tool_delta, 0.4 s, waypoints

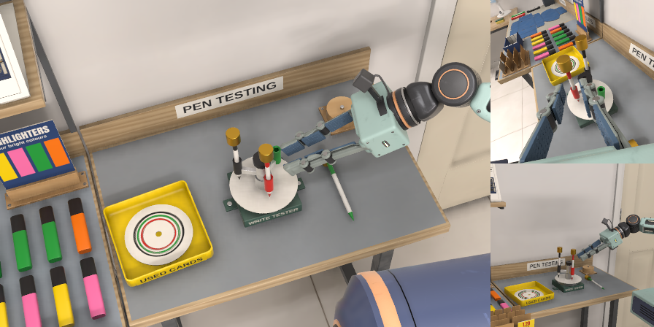R 30 1000 682, -86 50 -8, -9 0 100, 28. Base. Camera 1159, -5 83 56, 100 6 0

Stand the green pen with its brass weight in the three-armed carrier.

R484500446473464522500 B500500500
